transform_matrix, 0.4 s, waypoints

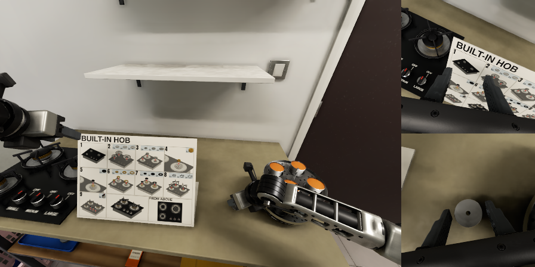R 448 -198 38, 48 13 -87, 26 -96 0, 57. L 507 303 326, 71 1 -71, 0 -100 -1, 53. Base. Camera 129 -13 540, 84 -12 -53, -14 -99 0
right matrix: 0.838 0.263 0.478 0.448 0.229 -0.965 0.128 -0.198 0.495 0.002 -0.869 0.038; gripper: 0.057
left matrix: 0.708 0.002 0.706 0.507 -0.003 -1.000 0.006 0.303 0.706 -0.006 -0.708 0.326; gripper: 0.053
base: 0.000 0.000 0.000

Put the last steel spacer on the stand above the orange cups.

right matrix: 0.838 0.262 0.479 0.448 0.229 -0.965 0.128 -0.198 0.496 0.002 -0.869 0.044; gripper: 0.033
